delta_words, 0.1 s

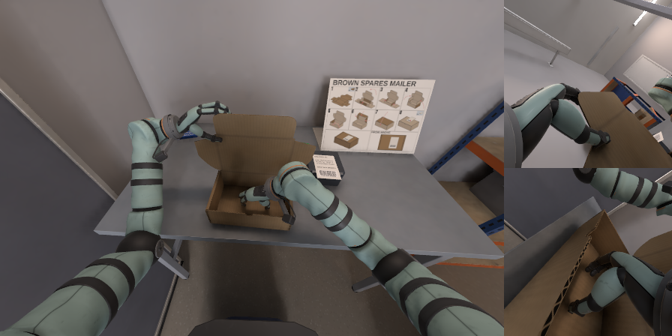R 8 475 293, 2 98 18, -97 -2 24, 60, tips 11 3 104, 17 75 106, 4 76 105. L -78 243 386, 90 43 7, -42 90 -10, 61, tips 15 -2 104, 17 -76 105, 3 -75 105. Base. Head 2 35. Camera 490, 0 72 70, 100 1 0

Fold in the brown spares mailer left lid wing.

R right 1 down 8 away 1 tipaway 0 close 1t504501501i500501499m500500500 L left 1 down 3 near 4 tipaway 9 cw 1 tipright 1 close 1t497499500i500501500m500500500 B500500500 E500500
